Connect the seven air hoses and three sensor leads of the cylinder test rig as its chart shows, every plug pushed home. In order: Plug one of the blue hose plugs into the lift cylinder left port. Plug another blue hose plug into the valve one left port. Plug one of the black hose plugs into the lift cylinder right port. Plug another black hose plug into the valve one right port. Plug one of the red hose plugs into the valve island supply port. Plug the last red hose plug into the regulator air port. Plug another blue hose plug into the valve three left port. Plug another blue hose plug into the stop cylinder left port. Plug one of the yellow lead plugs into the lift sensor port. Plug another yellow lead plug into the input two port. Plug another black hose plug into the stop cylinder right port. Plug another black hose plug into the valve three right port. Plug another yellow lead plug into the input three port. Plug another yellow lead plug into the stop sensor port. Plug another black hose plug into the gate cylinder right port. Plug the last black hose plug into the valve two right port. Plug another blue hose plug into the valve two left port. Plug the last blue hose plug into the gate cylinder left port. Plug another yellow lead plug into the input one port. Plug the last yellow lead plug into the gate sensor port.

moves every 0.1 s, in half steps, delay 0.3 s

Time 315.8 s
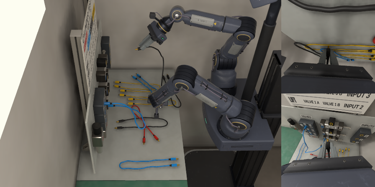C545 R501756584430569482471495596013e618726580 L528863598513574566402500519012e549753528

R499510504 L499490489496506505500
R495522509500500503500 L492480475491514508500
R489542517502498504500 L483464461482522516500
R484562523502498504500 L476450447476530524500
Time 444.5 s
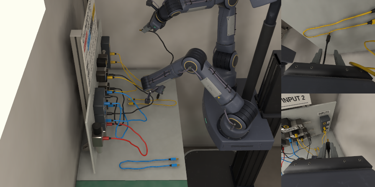C545 R504754618444577532531483594013e606718636 L526847606527576560410497544039e561747548

L498542483503500515500
L499550489503500518500
L503552500502500514500
L506542515
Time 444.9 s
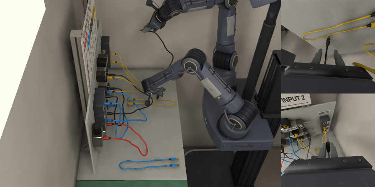C545 R504754618444577532531483594013e606719636 L525851605523576560411492544039e560748549

L506530518
L506518512
L503506505
L502500501
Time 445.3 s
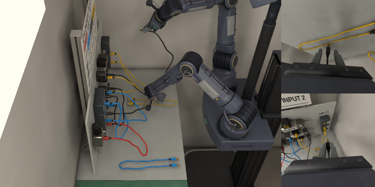C545 R504754618444577532531483594013e606719636 L526861606517577561411485544039e557752548

L503498500
L504498498500500500461
hold
L501498498
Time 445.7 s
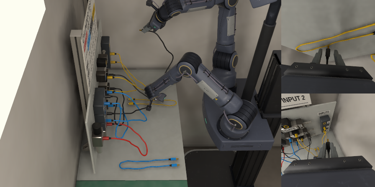C545 R504754618444577532531483594013e606719636 L526863607517577561411485544039e556754550

hold
hold
hold
hold
